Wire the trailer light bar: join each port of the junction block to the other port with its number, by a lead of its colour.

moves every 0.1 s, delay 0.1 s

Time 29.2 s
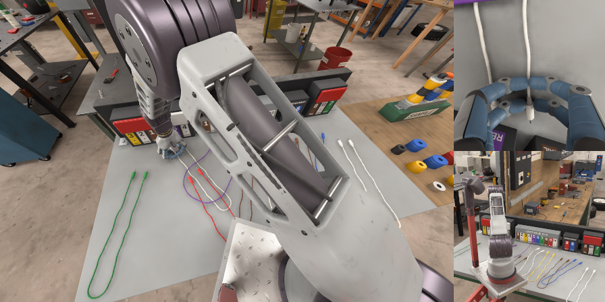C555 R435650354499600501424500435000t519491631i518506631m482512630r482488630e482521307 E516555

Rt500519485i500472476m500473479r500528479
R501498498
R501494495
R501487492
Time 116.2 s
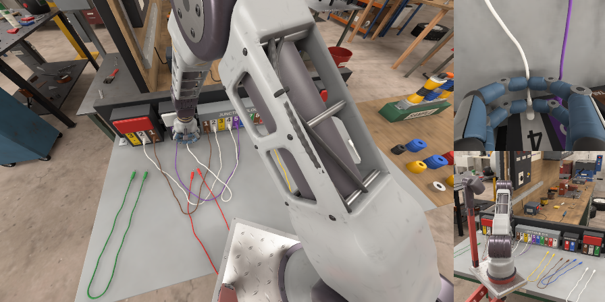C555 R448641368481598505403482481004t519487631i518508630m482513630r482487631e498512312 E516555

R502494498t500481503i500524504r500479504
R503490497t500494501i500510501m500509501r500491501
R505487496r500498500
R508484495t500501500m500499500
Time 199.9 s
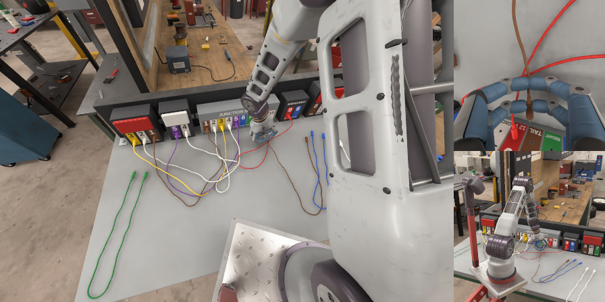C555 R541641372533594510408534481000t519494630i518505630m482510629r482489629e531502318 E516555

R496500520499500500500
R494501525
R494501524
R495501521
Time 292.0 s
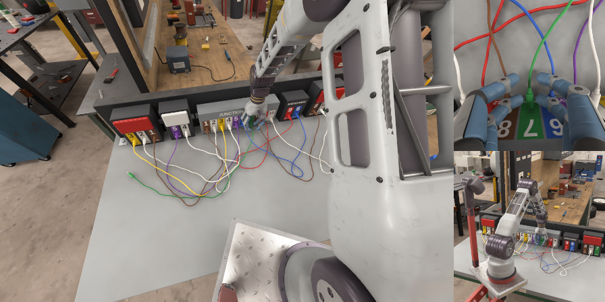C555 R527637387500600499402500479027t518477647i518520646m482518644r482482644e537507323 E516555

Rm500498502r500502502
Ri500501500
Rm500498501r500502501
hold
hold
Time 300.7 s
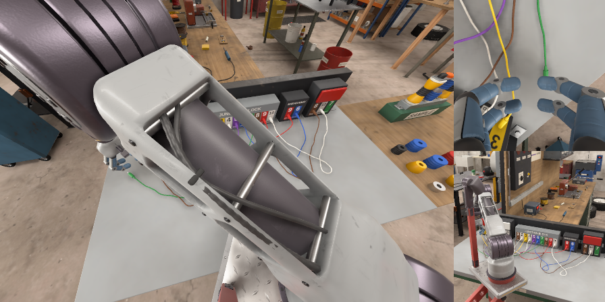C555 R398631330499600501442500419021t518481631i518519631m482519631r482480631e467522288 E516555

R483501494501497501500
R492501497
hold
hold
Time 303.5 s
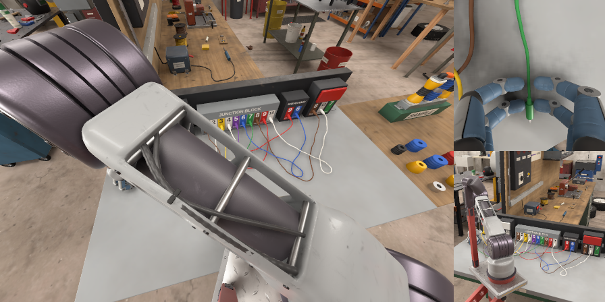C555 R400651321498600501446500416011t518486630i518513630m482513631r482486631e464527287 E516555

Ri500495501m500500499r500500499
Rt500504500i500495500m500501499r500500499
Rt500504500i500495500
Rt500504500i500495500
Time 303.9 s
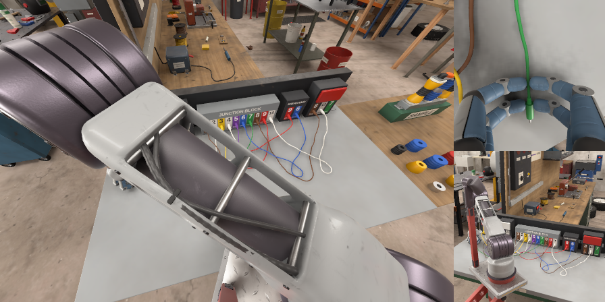C555 R400651321498600501446500416002t518490630i518508630m482513631r482487631e464527287 E516555

Rt500504500i500495500
Rt500504500i500495500
Rt500503498i500494497m500495498r500505498
Rt500510492i500483488m500484490r500516490
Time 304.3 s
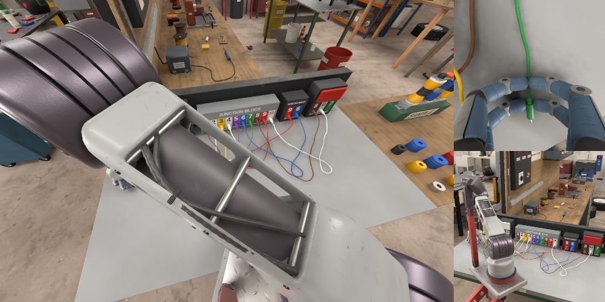C555 R400650321498600501446500416000t518492632i518507632m482513630r482487630e464527287 E516555

Rt500517486i500474478m500475482r500525482
Rt500519485i500472476m500474480r500527480
R502499499t500518486i500473477m500475482r500526481
R507495496
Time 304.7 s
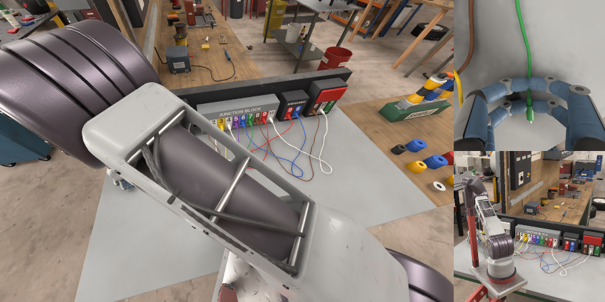C555 R400651321498600501446500416000t518493630i518505630m482510628r482489629e464527287 E516555

R513490493
R519486490i500474478m500474482
R524483488500501500500
R529480486499503500500
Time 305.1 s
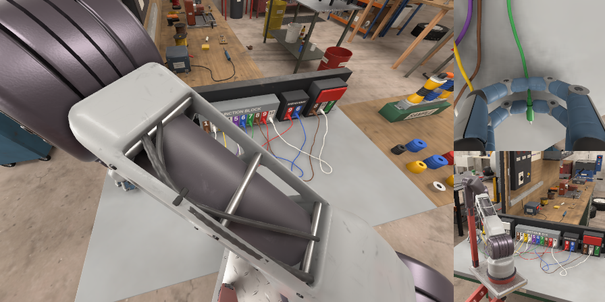C555 R408646317498600501446500416000t518494630i518504630m482510629r482490629e468518284 E516555

R535478485499504501500
R542477485499504501500r500526481
R548478487500505500500
R553480490499505500500
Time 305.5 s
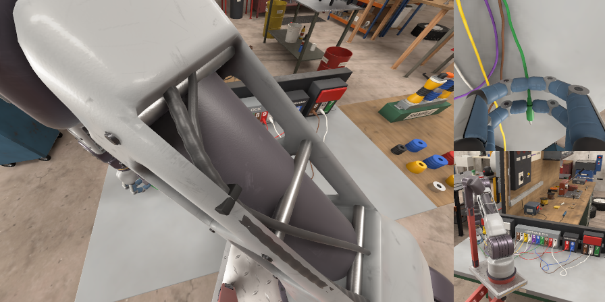C555 R424637311497600501441499419000t518494630i518504630m482510629r482490629e479503281 E516555

R556484493499505500500
R557487496499505501500
R558489499499505500500
R559490501499505500500
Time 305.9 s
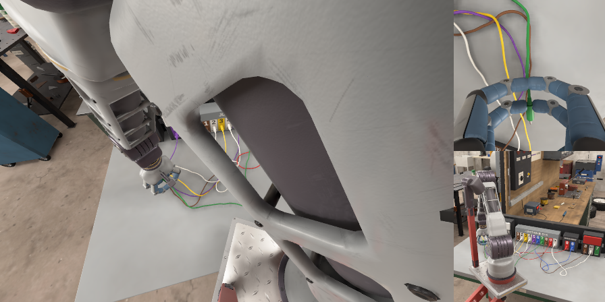C555 R447631309495600500435497424000t518494630i518504630m482510629r482490629e493491280 E516555

R558492501499505500500
R558492501500505501500
R558492502500505501500
R559492503499505500500
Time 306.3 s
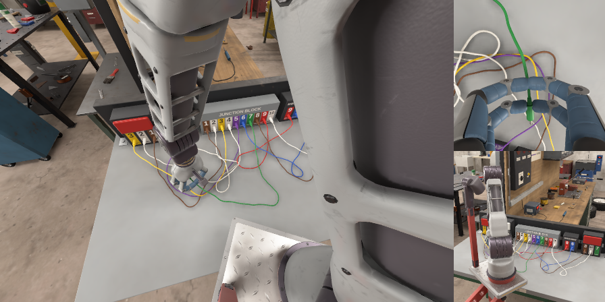C555 R468628310494600500431495428000t518494630i518504630m482510629r482490629e503485280 E516555

R559493505499505500500
R559493507499505500500
R558493509499505500500
R557494511499505500500
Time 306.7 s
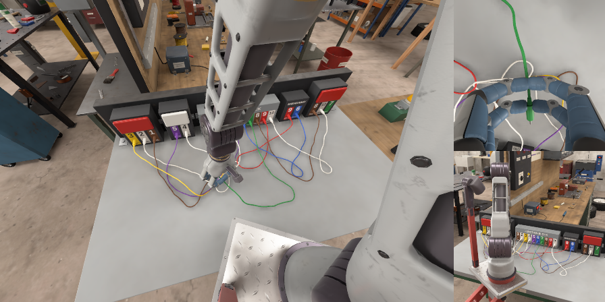C555 R492626312493600499426494433000t518494630i518504630m482510629r482490629e518479280 E516555

R557495512500505500500
R557495513500505500500
R557495515500505500500
R557495515499505500500
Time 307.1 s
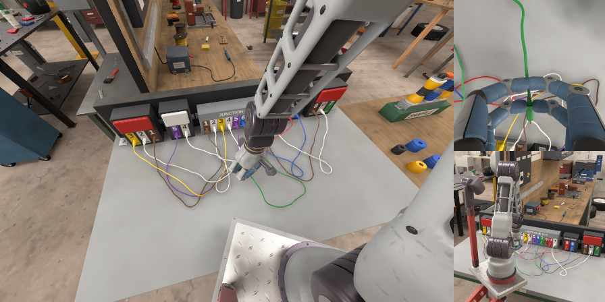C555 R518623318491600499421492439000t518494630i518504630m482510629r482490629e535476281 E516555

R557495515499505501500
R557495515500505501500
R558496515500505500500
R557496515499505500500
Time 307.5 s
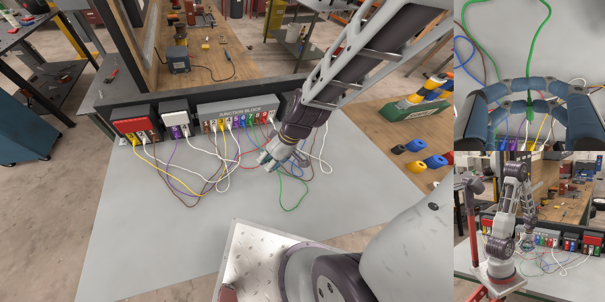C555 R541621324489599498417490445000t518494630i518504630m482510629r482490629e548475282 E516555

R557496517499505500500
R557496518500505500500
R556497521500505500500
R554499524499505500500
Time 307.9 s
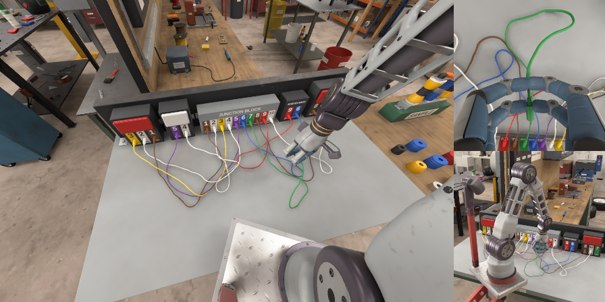C555 R564619332488599499413489452000t518494630i518504630m482510629r482490629e560477285 E516555

R551501529499505500500
R549503533499505500500
R547504536500505500500
R545505538500505500500
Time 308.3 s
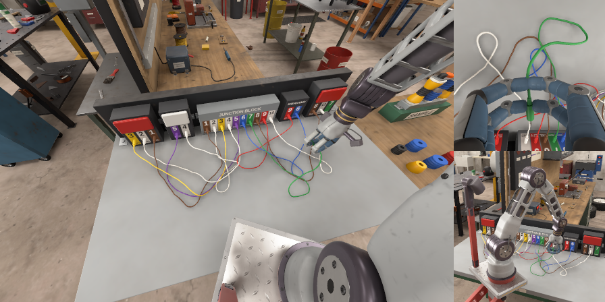C555 R585620344487599498410487458000t518494630i518504630m482510629r482490629e571484293 E516555

R544505539500505501500
R543506540499505501500
R543505540500505500500
R543505540500505500500
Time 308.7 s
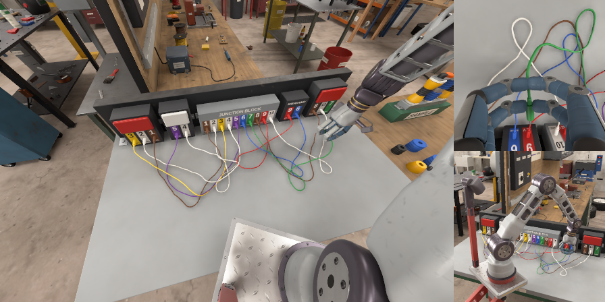C555 R600622359485599498408485464000t518494630i518504630m482510629r482490629e578491301 E516555

R544505539500505500500
R544506540500505501500
R543507540500505501500
R544508540500505501500
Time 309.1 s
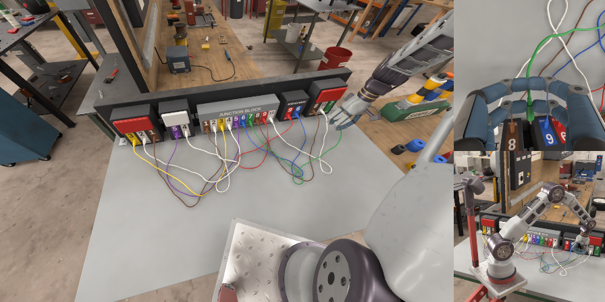C555 R620624377484599498406484471000t518494630i518504630m482510629r482490629e591508312 E516555

R542512538500505500500
R540518535500505500500
R533525529500505500500
R525529522500504500500
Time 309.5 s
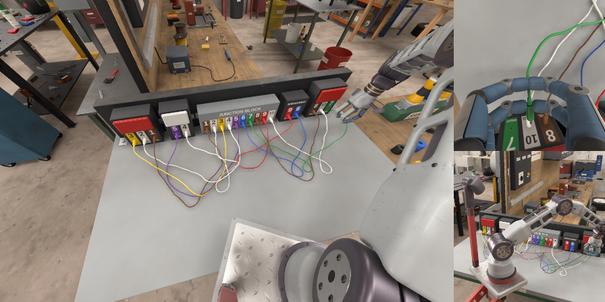C555 R636631391483598498404483478000t518494630i518504630m482510629r482490629e601528321 E516555

R516528514500503500500
R509524508
R504516503501501500500
hold
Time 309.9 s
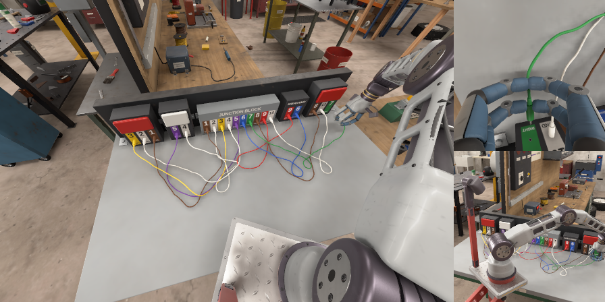C555 R640640395482598499403482481000t518494630i518504630m482510629r482490629e604540324 E516555

hold
hold
hold
R498500510
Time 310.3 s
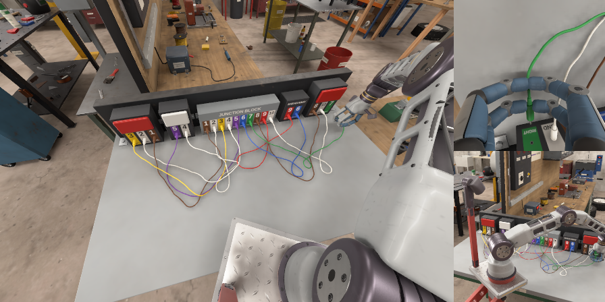C555 R640641395482598499403483481000t518494630i518504630m482510629r482490629e604540324 E516555

R496501520499500500500
R494502526498500500500
R495502525
R496501521499500499500
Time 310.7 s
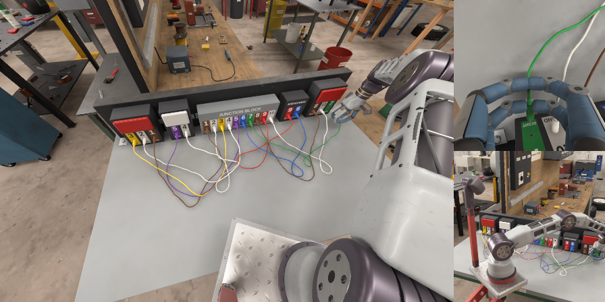C555 R638641404482598497403482481000t518494630i518504630m482510629r482490629e603552329 E516555

R497501516
R498500510
R499500507
R499500505
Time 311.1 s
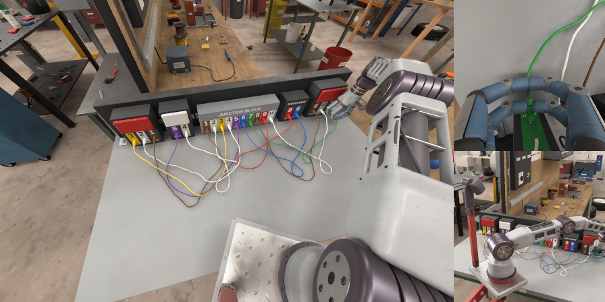C555 R637641409483599497403483481000t518494630i518504630m482510629r482490629e602559331 E516555

R499500506
R498500505
R498500505
hold
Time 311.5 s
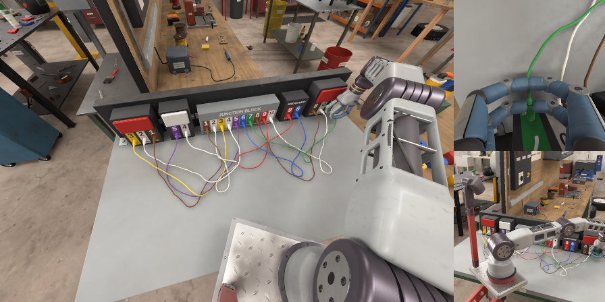C555 R637641411483599497403483481000t518494630i518504630m482511629r482490629e601564332 E516555

R499500503
hold
hold
hold
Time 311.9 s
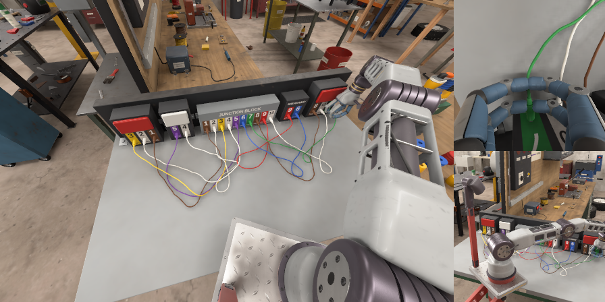C555 R637641411483599497403483481000t518494630i518504630m482511629r482490629e601565332 E516555

R499500504502500501500
R498500507504501501500
R498499508504501501500
R497498509504501500500
R497499510504501500500m500474481
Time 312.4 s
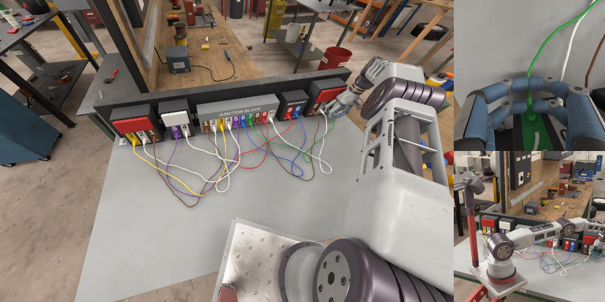C555 R637641413482598501403482481000t518494630i518504630m482511629r482490629e602563332 E516555

R498499508504501500500
hold
Rr500525482
hold
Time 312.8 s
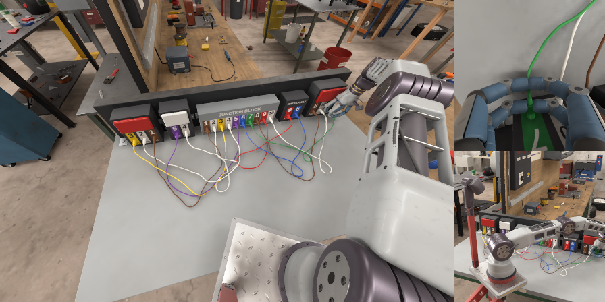C555 R637641413481598505403483481000t518494630i518504630m482511629r482491628e602559331 E516555

R498498507500500500500
hold
hold
hold
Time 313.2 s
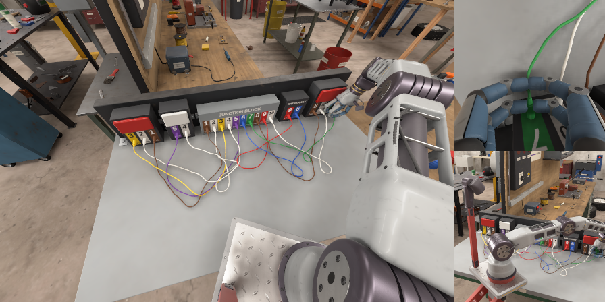C555 R637641413481598505403482481000t518494630i518504630m482511629r482490628e602560331 E516555

R498499504
R499499500
R499499498
R500500497t501518486r500526481
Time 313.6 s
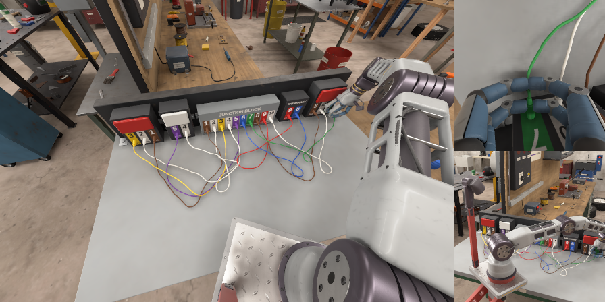C555 R637641413481598505403483481000t518494630i518504630m482511629r482490629e602557330 E516555

R500500497
Ri500473477
hold
hold
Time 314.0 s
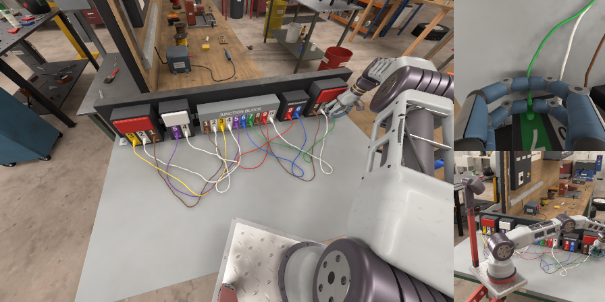C555 R637641412481598505403483481000t518494630i518505630m482511629r482490629e602556330 E516555

R500500499t500516488i500476480m500476483r500524483
Rt500505494i500490490m500488492r500512492
R501499499t500492499i500508498m500503499r500497499
R501498499t500488500i500514500m500508501r500491501
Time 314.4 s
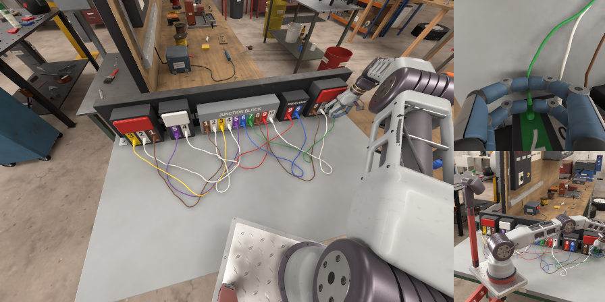C555 R636641412481598505403483481000t518493630i518505631m482511629r482490629e602557330 E516555

R502496498t500487501i500515501m500509501r500491501
R502493497t500493502i500510502m500508502
R503489496t500498501i500503501m500503501r500497501
R503486495t500501500
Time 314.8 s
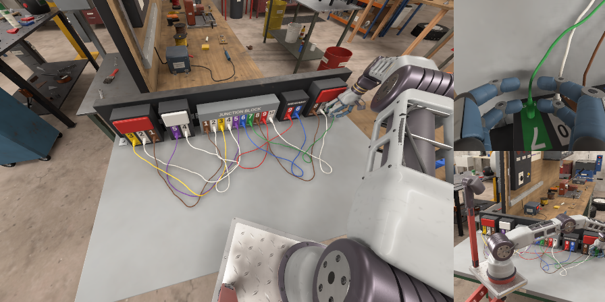C555 R637639411481598505403483481024t518480631i518520630m482520630r482480630e602554330 E516555

R502483493m500499500r500501500
R501480491r500501500
R499477489500500499500
R497474486
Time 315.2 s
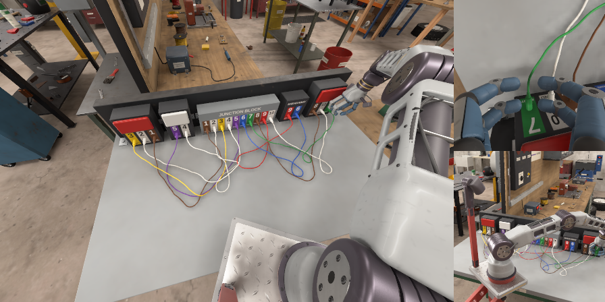C555 R638632408482598505403483481022t518481630i518519631m482520631r482481631e602544327 E516555

R493472483499499498500
R489471480499499498500
R484469479499499497500
R480467478499499497500
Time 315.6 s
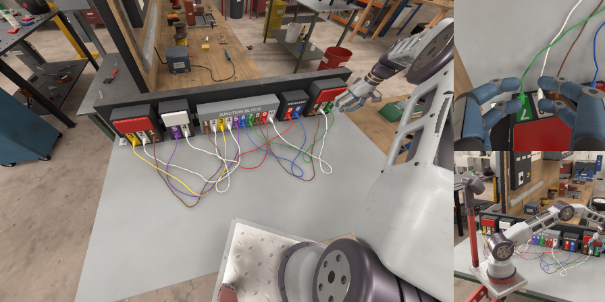C555 R634621401484599505403485481022t518481630i518519631m482519631r482481631e598526321 E516555

R475466479499499497500
R471464480499499497500
R467461481498499496500
R464460481498499496500
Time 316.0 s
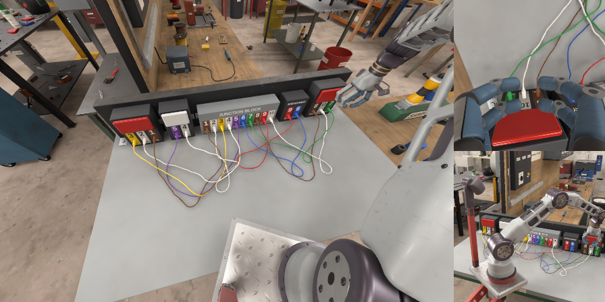C555 R624607392489599504403490479022t518481630i518519631m482519631r482481631e588507313 E516555

R461460482498499496500
R461460483498499496500
R461461485499499497500
R463463485499500497500
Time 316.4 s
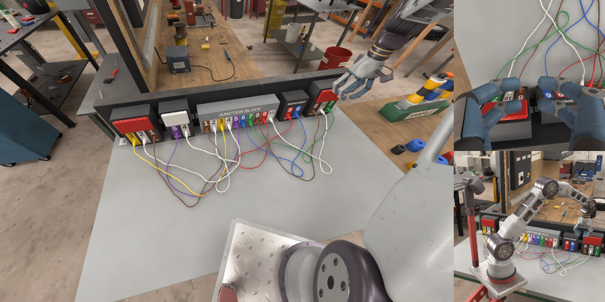C555 R609590385495600502402496478022t518481630i518519631m482519631r482481631e575492303 E516555

R467467487499500497500
R472472489498499497500
R479479491
R485485494
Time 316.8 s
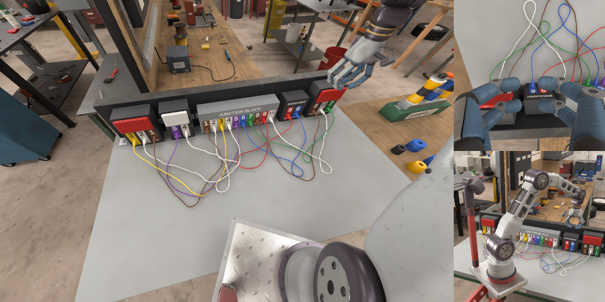C555 R597579380499600501402499478022t518481630i518519631m482519631r482481631e568485296 E516555

R491492497
R497497499500500500500
hold
hold
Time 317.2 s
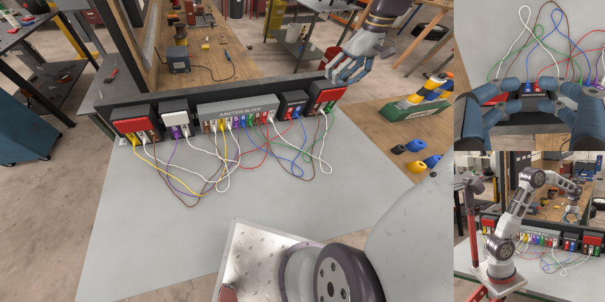C555 R593575378500600500403500478022t518481630i518519631m482519631r482481631e566483294 E516555

R500500500
hold
hold
hold
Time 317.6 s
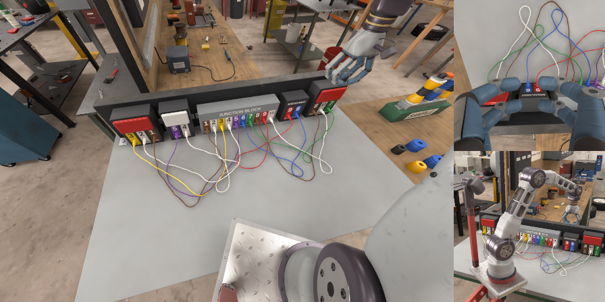C555 R593575378500600500403500478022t518481630i518519631m482519631r482481631e566483294 E516555

hold
hold
hold
hold
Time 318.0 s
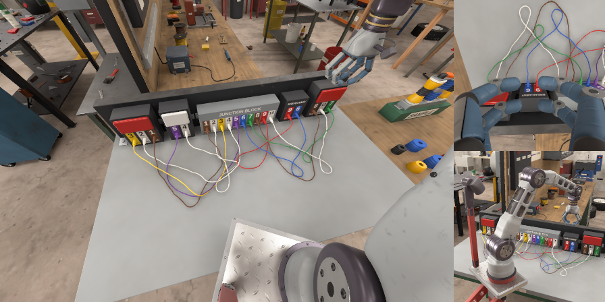C555 R593575378500600500403500478022t518481630i518519631m482519631r482481631e566483294 E516555

done
